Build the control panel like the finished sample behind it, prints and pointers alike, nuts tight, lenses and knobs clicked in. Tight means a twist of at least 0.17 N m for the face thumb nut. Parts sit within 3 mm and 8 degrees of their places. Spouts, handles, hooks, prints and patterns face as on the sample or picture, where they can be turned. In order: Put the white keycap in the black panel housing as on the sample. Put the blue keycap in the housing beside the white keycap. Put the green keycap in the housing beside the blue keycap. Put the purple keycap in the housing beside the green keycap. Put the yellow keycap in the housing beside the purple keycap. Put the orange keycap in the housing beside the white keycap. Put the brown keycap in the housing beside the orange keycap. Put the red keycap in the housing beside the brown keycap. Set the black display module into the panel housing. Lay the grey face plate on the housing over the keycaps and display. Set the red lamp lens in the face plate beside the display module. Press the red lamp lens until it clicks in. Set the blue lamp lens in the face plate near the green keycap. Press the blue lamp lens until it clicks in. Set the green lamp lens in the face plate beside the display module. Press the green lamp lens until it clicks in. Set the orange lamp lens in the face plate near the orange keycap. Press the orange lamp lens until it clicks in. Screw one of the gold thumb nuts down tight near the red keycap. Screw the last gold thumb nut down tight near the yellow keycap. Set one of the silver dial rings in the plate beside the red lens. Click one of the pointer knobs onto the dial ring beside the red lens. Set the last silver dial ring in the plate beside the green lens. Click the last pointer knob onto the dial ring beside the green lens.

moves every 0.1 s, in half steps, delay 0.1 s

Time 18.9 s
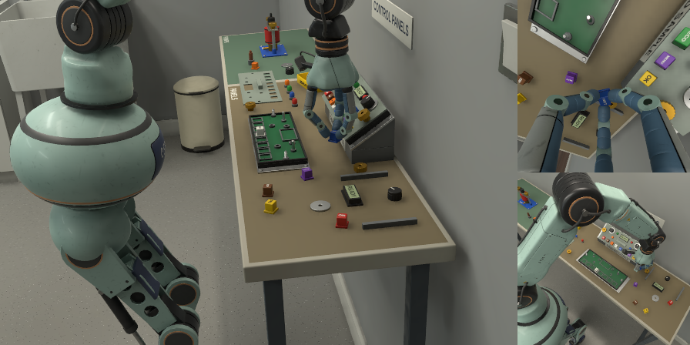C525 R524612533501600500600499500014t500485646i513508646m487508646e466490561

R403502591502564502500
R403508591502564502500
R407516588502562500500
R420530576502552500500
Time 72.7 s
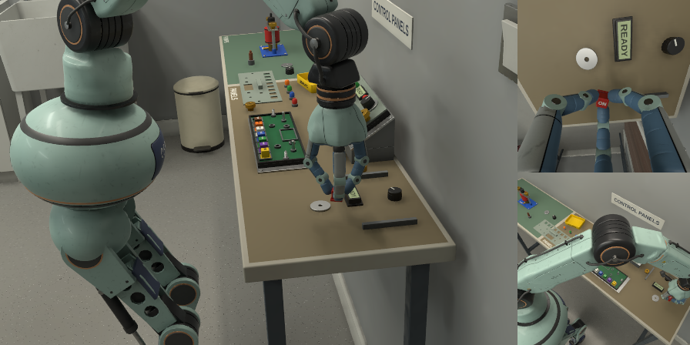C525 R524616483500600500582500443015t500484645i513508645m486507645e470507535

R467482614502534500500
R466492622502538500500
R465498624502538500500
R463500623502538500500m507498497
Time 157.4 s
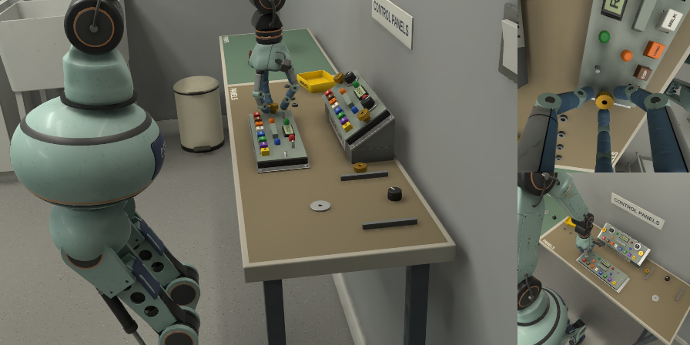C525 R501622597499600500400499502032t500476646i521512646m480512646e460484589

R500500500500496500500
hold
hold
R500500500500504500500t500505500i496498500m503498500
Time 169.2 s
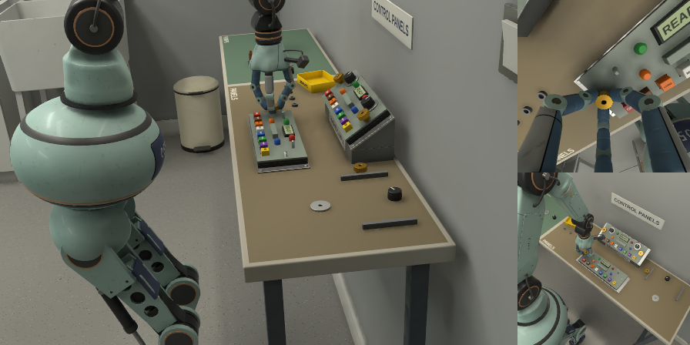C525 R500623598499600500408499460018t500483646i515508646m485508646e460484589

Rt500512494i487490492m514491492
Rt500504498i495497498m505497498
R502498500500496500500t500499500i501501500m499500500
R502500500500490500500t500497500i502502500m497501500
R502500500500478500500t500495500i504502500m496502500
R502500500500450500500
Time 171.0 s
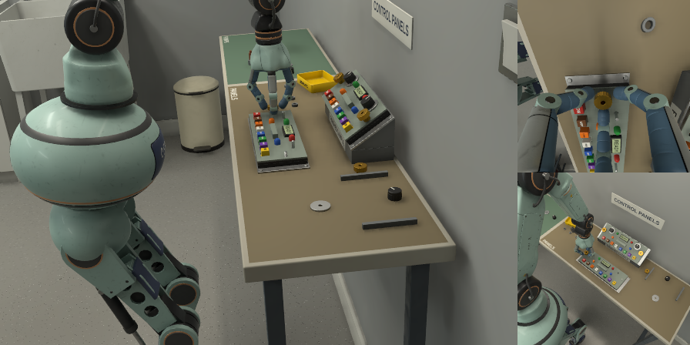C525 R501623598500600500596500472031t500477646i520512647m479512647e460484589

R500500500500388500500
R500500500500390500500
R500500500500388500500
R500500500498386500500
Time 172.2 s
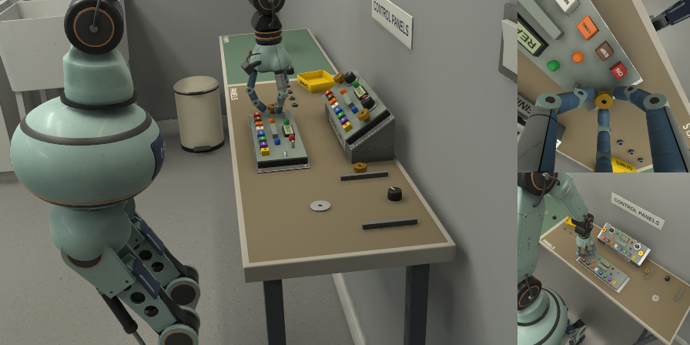C525 R501623598500600500438500579031t500477646i520512647m479512647e460484589

R500500500500388500500
R500500500498388500500
R500500500498394500500
R500500500500434500500
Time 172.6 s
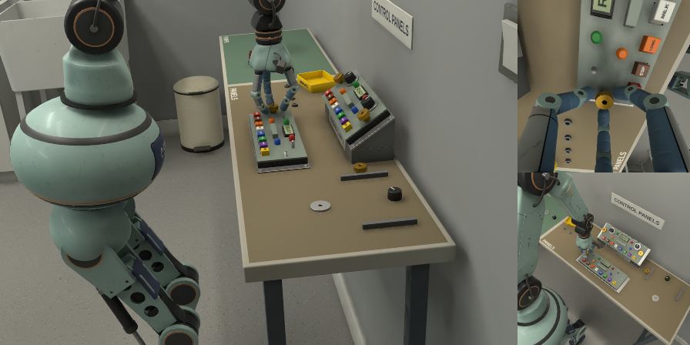C525 R501623598500600500400500508031t500477646i520512647m479512647e460484589

R500500500500478500500
R500500500500496500500
hold
hold
R500500500500502500500t500504500i496497500m504498500
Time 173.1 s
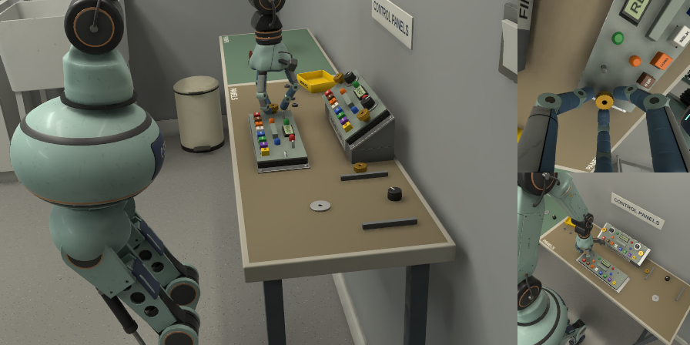C525 R501623598500600500400500498031t500477646i520512647m479512647e460484589

R500500500500506500500
R500500500500512500500t500504500i496497500m504498500
R500500500500518500500t500504500i495497500m504497500
R500500500500538500500t500504500i499500499m504497500
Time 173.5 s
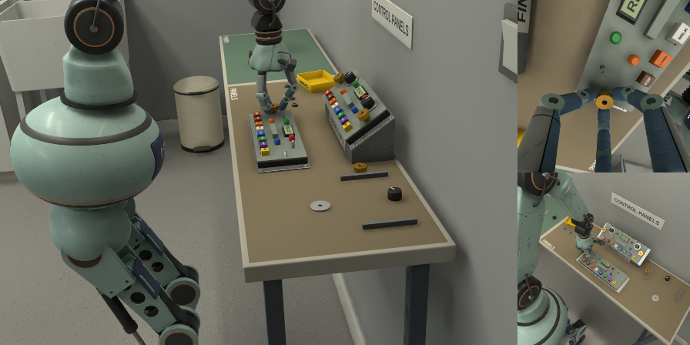C525 R501623598500600500400500504023t500481646i518510647m483510647e460484589

R500500500500562500500t500504500m505497500
R500500500500584500500t500504498i491496496m507496496
R500500500500598500500t500508496i485492493m512493493
R500502500500604500500t500512494i480490490m515490490
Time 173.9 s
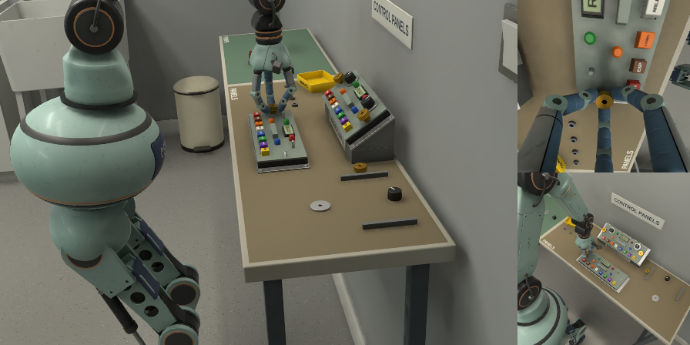C525 R501623598500600500415500552020t500482647i517509647m486509647e460484589

R500500500500606500500t500514493i480490489m517489489
R500500500500604500500t500515492i479489488m518488488
R500500500500606500500
R500498500500606500500
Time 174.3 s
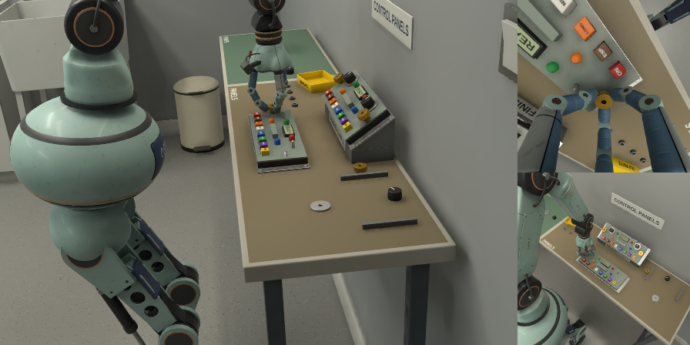C525 R500623598499600500477500597018t500483646i516508646m487509646e460484589

R500498500500604500500
R500500500500604500500
R500500500500604500500
R500498500500604500500
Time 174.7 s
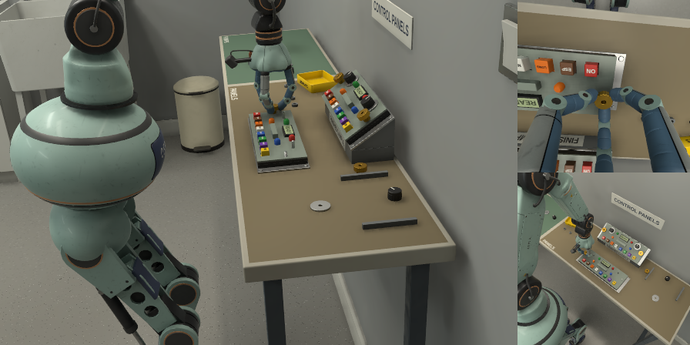C525 R501623597499600500553501585018t500483646i515508646m487509646e460484589

R500498500500606500500m517487489
R500500502500606498500
R500500502500606498500
R500498500500604500500i481489489
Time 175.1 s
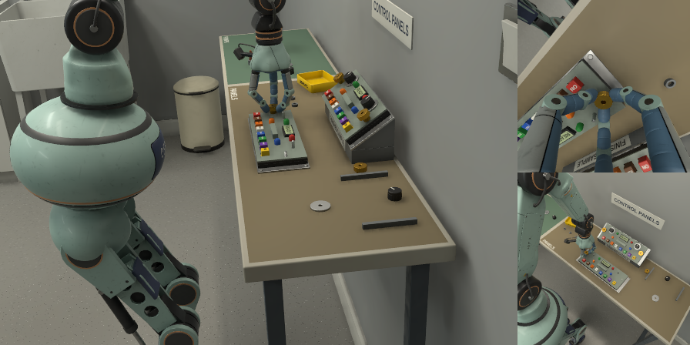C525 R501623597500600500598500522018t500483646i515508646m486508646e460484589

R500498500500606500500
R500500502500606500500
R500500502500606500500
R500498502500604500500
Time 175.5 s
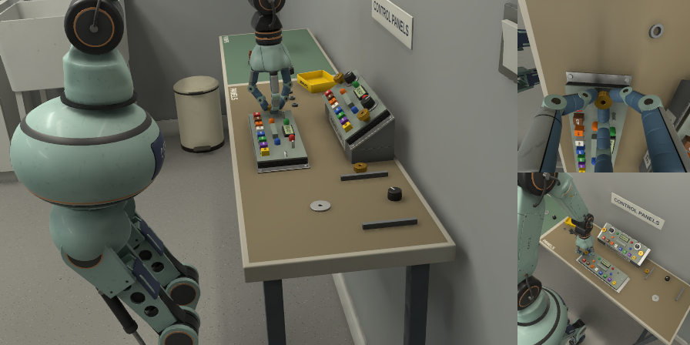C525 R500623597499600500584500446018t500483646i515509646m485508646e460484589

R500498502500604500500
R500500502500606500500i482488489m518487488
R502500502500606500500
R502498502500604498500
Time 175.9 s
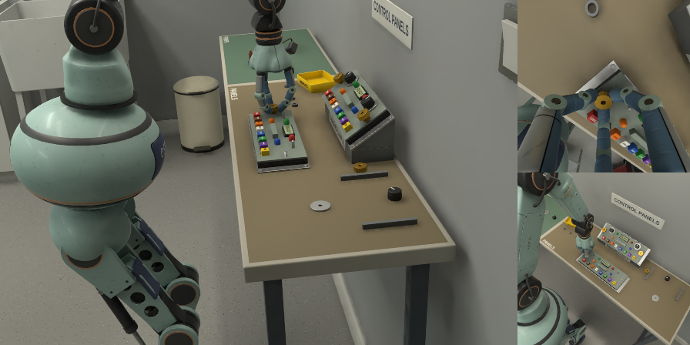C525 R500623597499600500521500402018t500483646i515509646m485508646e460484589

R502498502500606498500
R502500502500606500500
R502500502500606500500
R502498502500606500500
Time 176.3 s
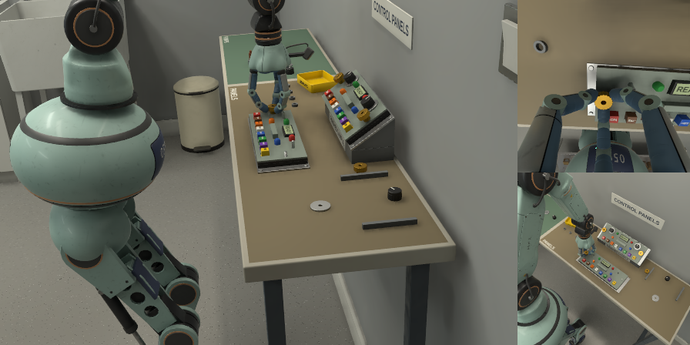C525 R500623597499600500445500416018t500483646i515509646m486508646e460484589

R502498500500598500500t500515492i483487489
R502500500500562500500
hold
hold
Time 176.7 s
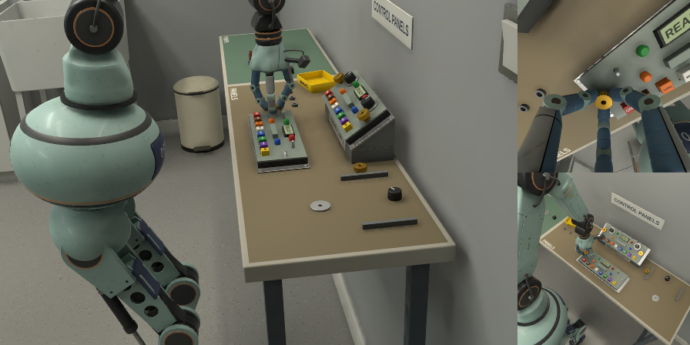C525 R500623597499600500409499460018t500483646i515508646m486508646e460484589

hold
Rt500508496i491494495m509493494
Rt500500501i499500500m501500500
R502498500500490500500t500498500i502501500m498501500
R502500500500478500500t500496500i503502500m497502500
R502500500500450500500t500496499i503501499m497501499
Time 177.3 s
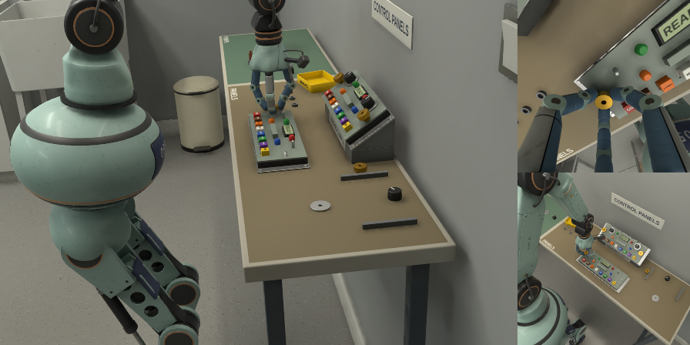C525 R500623597499600500411499455022t500481646i517510647m484510647e460484589

R500500500500422500500
R500500500500402500500i502501500m497501500
R500500500500394500500
R500500500500390500500t500499501
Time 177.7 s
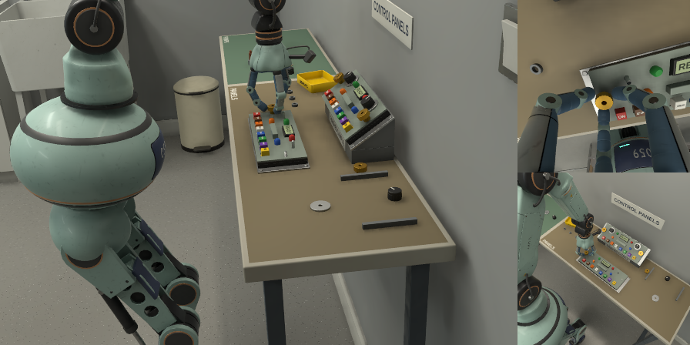C525 R501623597499600500452499412028t500478646i520511646m481511646e460484589

R500500500500388500500
R500500500500388500500i501501500
R500500500500388500500t500499500
R500500500500388500500
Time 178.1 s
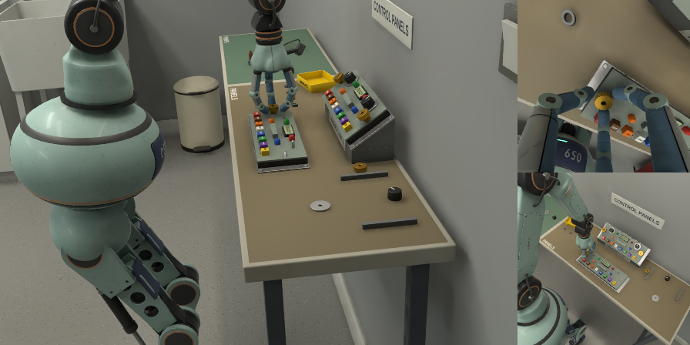C525 R501623598500600500534500406030t500477647i521511646m480511646e460484589

R500500500500388500500
R500500500500388502500
R500500500500390502500
R500500500500388500500
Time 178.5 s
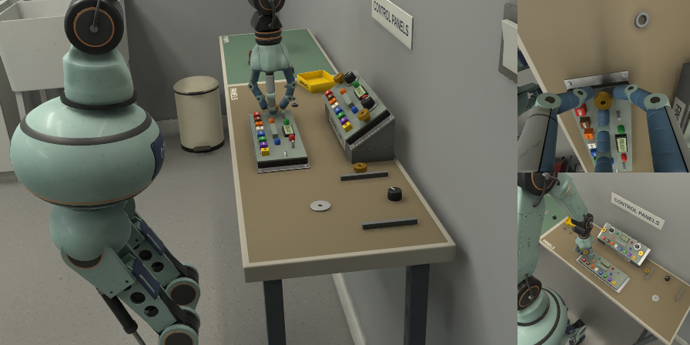C525 R501623598500600499592500462031t500476647i521512646m480511646e460484589

R500500500500388500500
R500500500500388500500
R500500500500388500500
R500500500500386500500
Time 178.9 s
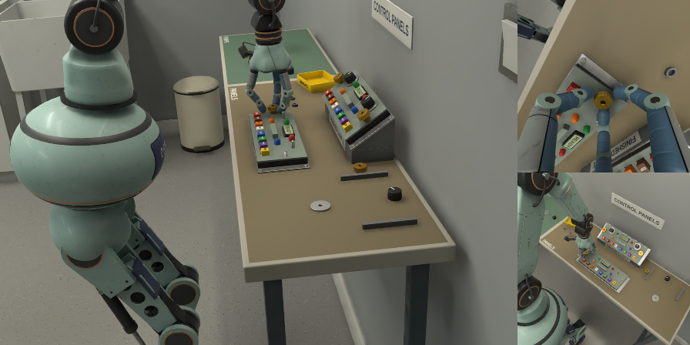C525 R501623598500600500590500543031t500476647i521512646m480511646e460484589

R500500500500388502500
R500500500500388502500
R500500500500388500500
R500500500500388500500
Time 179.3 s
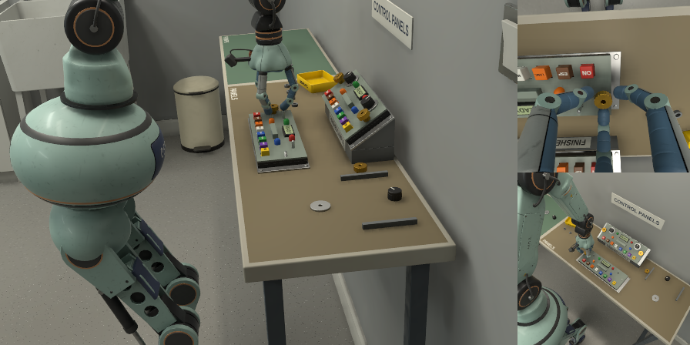C525 R501623598499600500528500596031t500476647i521512646m480511646e460484589

R500500500500386500500
R500500500500388500500
R500500500500388500500
R500500500500390500500
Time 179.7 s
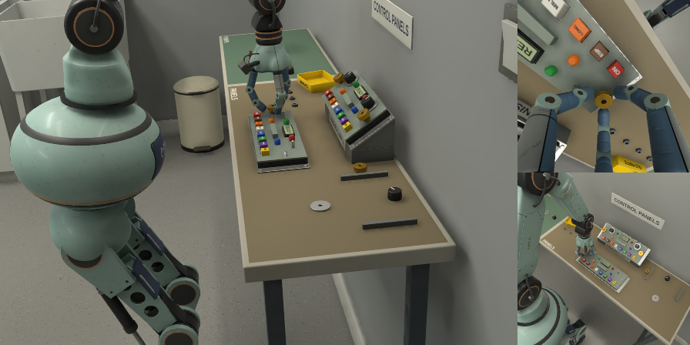C525 R501623598499600500447500585031t500476647i521512646m480511646e460484589

R500500500500388500500
R500500500500388500500
R500500500500396500500
R500500500500436500500
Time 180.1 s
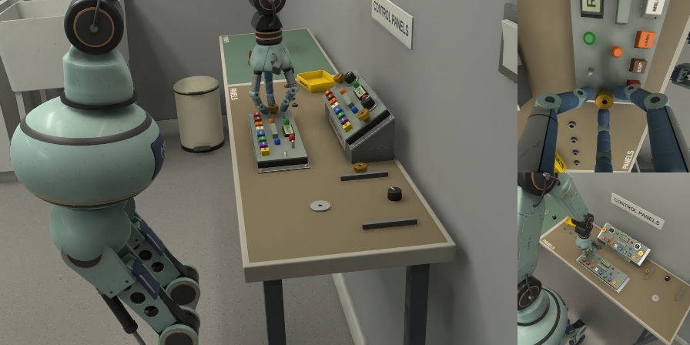C525 R501623598499600500401499517031t500476647i521512646m480511646e460484589

R500500500500478500500
hold
hold
R500500500500502500500t500505500i496498500m504498500
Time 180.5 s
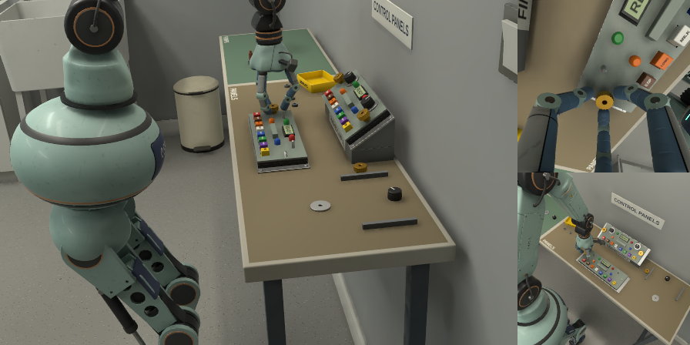C525 R501623598499600500400499498031t500476647i521512646m480511646e460484589

R500500500500504500500
R500500500500510500500t500505500i496498500
R500500500500520500500t500505500i496498500m504498500
R500500500500540500500t500505500i496498500m504498500
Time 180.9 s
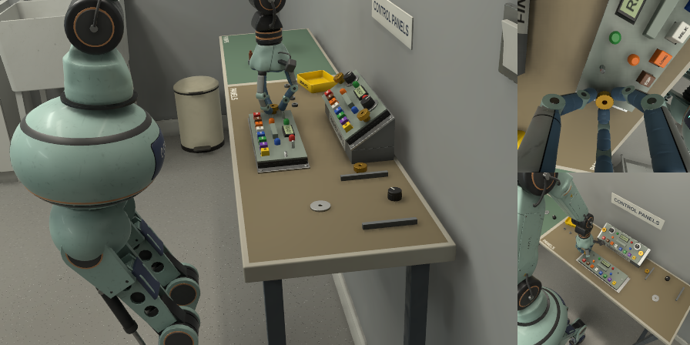C525 R501623598499600500400499506022t500481647i518510647m484510646e460484589

R500500500500562500500t500499500i500501500
R500500500500584500500t500505497i492497496m506496496
R500500500500600500500t500512494i484492492m513491492
R500500500500606500500t500517491i478489487m518488487
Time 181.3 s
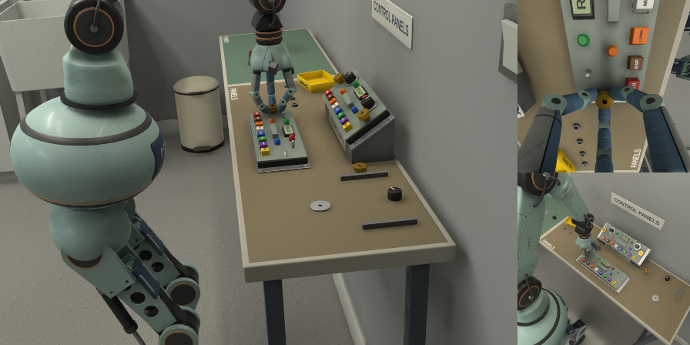C525 R501623597499600500421499562019t500483646i517508646m486509646e460484589

R500500500500608500500t500516492i479490488m518488489
R500500500500610500500
R500498500500612500500i480492489m517488489
R500498502500610500500
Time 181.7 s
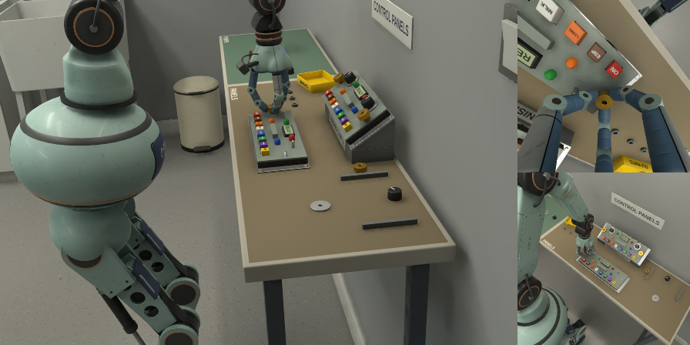C525 R500623597499600500492500600018t500483646i516507646m486509646e460484589

R500498502500608500500
R502498502500608500500
R502498502500608500500
R502498500500610500500
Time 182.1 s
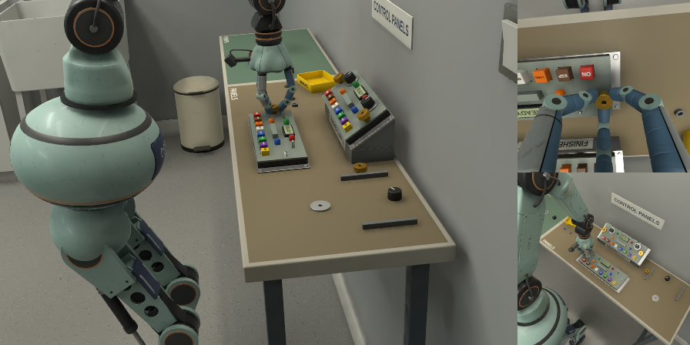C525 R500623597499600500567500574018t500483646i516507646m486508646e460484589

R502498500500610500500
R502498502500610500500
R502498502500610500500i480493489m517488489
R502498500500610498500
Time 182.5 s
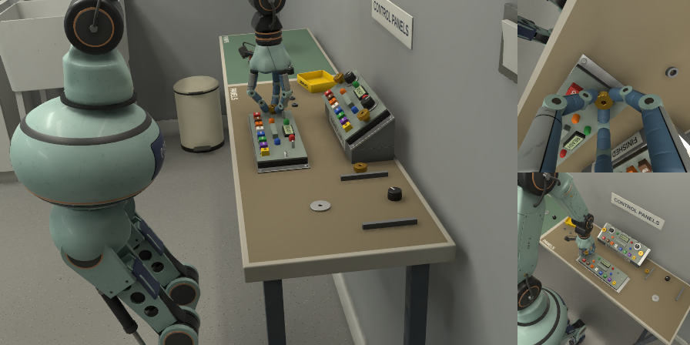C525 R500623597499600500600501502018t500483646i516507646m486508646e460484589

R502498500500610498500
R502498500500610500500
R502498500500606500500
R502498500500590500500
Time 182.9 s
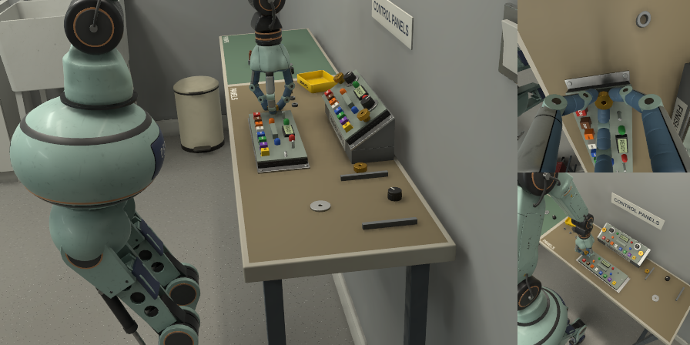C525 R500623597499600500570500429018t500483646i516507646m486509646e460484589

R502498500500572500500
R502498500500564500500
R502498500500562498500i479494489m517486488
R502498500500562498500
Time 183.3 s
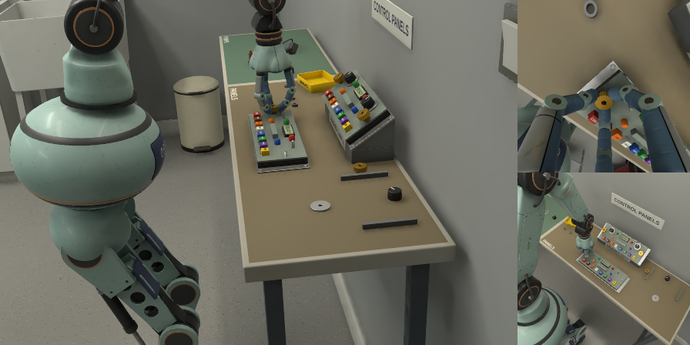C525 R500623597499600500526500404018t500484646i516506646m486510646e460484589

R502498500500558500500i478496489m516484488
R502498500500544500500
R502498500500530500500
R502498500500522500500i477498489m514481488
